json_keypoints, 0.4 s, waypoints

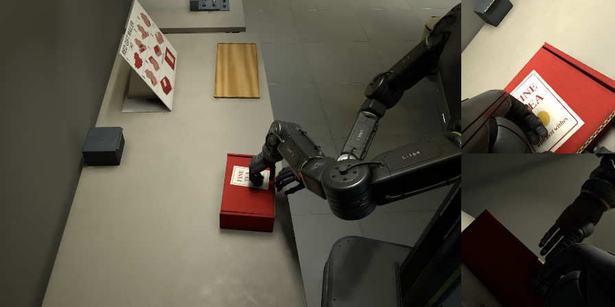R 466 64 41, 64 24 -73, 68 26 68, 26, tips 13 20 105, 18 59 105, 3 59 106, -10 59 102, -23 61 92. L 524 75 97, -31 -1 -95, -95 -2 31, 16, tips 12 -25 104, 17 -53 105, 3 -53 105, -11 -54 102, -23 -56 92. Base. Camera 463 847 991, 15 -68 -72, -97 -22 1
{"right": {"points": [389.5, 35.5, 129.1, 450.4, 58.5, 25.8, 481.7, 70.5, 57.1], "thumb": [12.6, 20.3, 104.7], "index": [17.8, 58.5, 105.4], "middle": [3.3, 59.1, 105.9], "ring": [-10.2, 59.3, 102.4], "little": [-23.0, 61.0, 91.9]}, "left": {"points": [561.4, 76.1, 210.8, 507.3, 74.6, 102.3, 541.4, 75.4, 91.2], "thumb": [12.4, -24.8, 104.2], "index": [17.4, -53.1, 105.2], "middle": [3.4, -53.3, 104.9], "ring": [-10.5, -54.4, 102.4], "little": [-22.9, -55.8, 92.1]}, "base": [0.0, 0.0, 0.000]}

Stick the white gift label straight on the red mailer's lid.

{"right": {"points": [389.5, 35.0, 129.3, 450.3, 58.0, 25.8, 481.9, 70.0, 57.4], "thumb": [12.8, 20.4, 104.6], "index": [17.8, 58.7, 105.4], "middle": [3.3, 59.2, 105.1], "ring": [-10.2, 59.5, 102.4], "little": [-23.0, 61.3, 91.9]}, "left": {"points": [564.3, 38.6, 209.4, 509.7, 37.1, 101.1, 544.3, 38.0, 89.7], "thumb": [12.5, -24.6, 104.2], "index": [18.0, -54.1, 105.1], "middle": [3.4, -52.7, 104.6], "ring": [-10.5, -54.5, 101.6], "little": [-22.9, -55.6, 92.1]}, "base": [0.1, 0.0, 0.000]}
